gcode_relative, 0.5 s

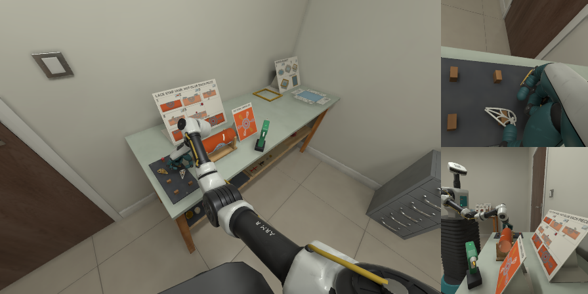R 587 -26 45, -15 1 -99, 17 98 -2, 21, tips 17 21 106, 17 72 107, 6 43 74, -10 40 66, -21 39 59. Base. Camera 122 -32 594, 68 -27 -68, -34 -94 3

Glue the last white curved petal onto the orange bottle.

G91 G1 X2.2 Y0.2 Z-22.9 A1.5 B-2.3 C0.1 S19.0
M100 (thumb) 0.4 1.4 -0.5
M100 (index) 0.1 -1.2 -0.7
